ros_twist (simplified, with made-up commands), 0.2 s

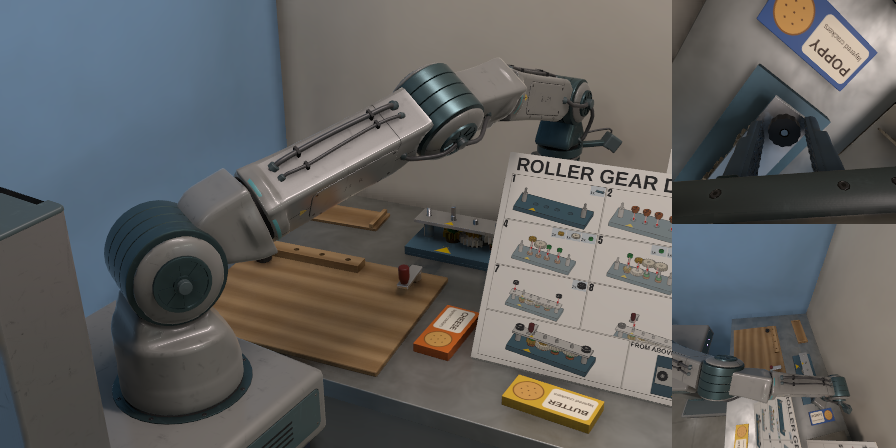R 742 -174 76, 0 0 -100, -63 -77 0, 38. Base. Camera -539 -693 765, 72 54 -44, 58 -81 -5

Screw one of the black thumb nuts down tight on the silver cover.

twist: {linear: {x: 0.001, y: 0.001, z: 0.002}, angular: {x: 0.00, y: 0.00, z: 0.04}}
gripper: {position: 0.038}
cmd_vel: {linear: {x: 0.000, y: 0.000}, angular: {z: 0.00}}
